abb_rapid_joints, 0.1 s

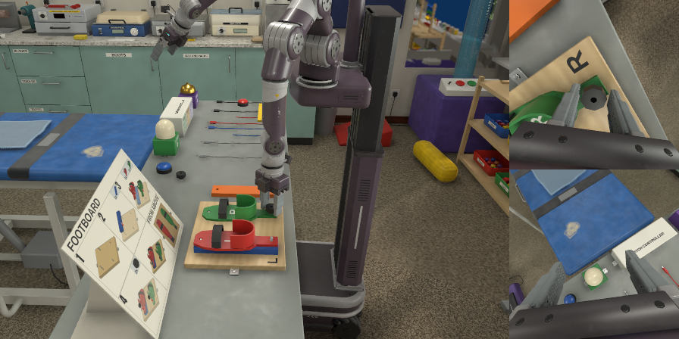R joints -22 24 37 61 -46 37 -104, 625 -59 1193, 59 -22 -78, -35 -94 0, 91. L joints 61 28 82 69 -47 1 37, 183 412 847, 0 1 -100, -78 63 1, 43. Torso joints 865. Base. Camera 135 1468 1571, 8 -87 -49, -100 -10 0
T_ROB_R: MoveAbsJ [-22.4,23.7,37.0,61.3,-45.7,36.7,-104.5], vmax, fine, tool0;
T_ROB_R: g_MoveTo 91.4;
T_ROB_L: MoveAbsJ [60.9,28.3,81.9,68.9,-46.6,0.6,36.6], vmax, fine, tool0;
T_ROB_L: g_MoveTo 43.4;
Set_torso [865.3];
Set_base [0.0,0.0,0.0];

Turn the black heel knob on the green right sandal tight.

T_ROB_L: MoveAbsJ [60.7,27.0,84.2,67.2,-30.5,1.2,51.1], vmax, fine, tool0;
Set_base [-0.3,0.2,0.0];
